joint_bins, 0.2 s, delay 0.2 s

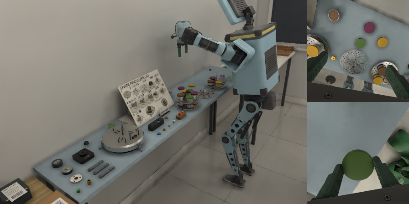R joints 105 78 -107 99 90 -73 -21, 416 -481 114, 5 5 -100, 67 -74 0, 57. L joints 132 37 -108 94 -66 90 -119, 471 200 337, 0 0 -100, 15 -99 0, 110. Torso joints 502. Base. Camera -675 1911 895, 60 -68 -43, -77 -63 -7

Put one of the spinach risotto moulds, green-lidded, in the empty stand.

128 128 128 128 128 128 128 109 128 128 128 128 128 128 128 255 128 127 133 127
